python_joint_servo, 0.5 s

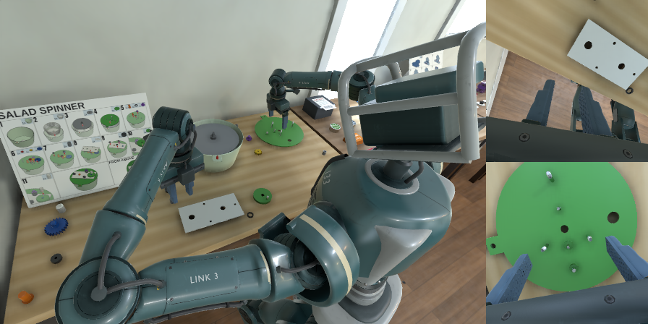R joints 108 34 -122 66 -77 84 129, 573 -324 80, -4 -21 -98, -98 21 0, 96. L joints 123 68 -101 119 -69 102 -128, 359 292 201, -1 1 -100, 0 -100 -1, 33. Torso joints 377. Base. Camera -19 471 695, 52 -52 -68, -65 -75 9
right.servo_j([1.884, 0.591, -2.136, 1.147, -1.341, 1.470, 2.243])
right.gripper.move(0.096)
left.servo_j([2.148, 1.182, -1.760, 2.069, -1.209, 1.783, -2.240])
left.gripper.move(0.033)
torso.move(0.377)
base.move(0.000, 0.000, 0.000)

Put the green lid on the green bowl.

right.servo_j([1.794, 0.590, -2.146, 1.124, -1.370, 1.389, 2.228])
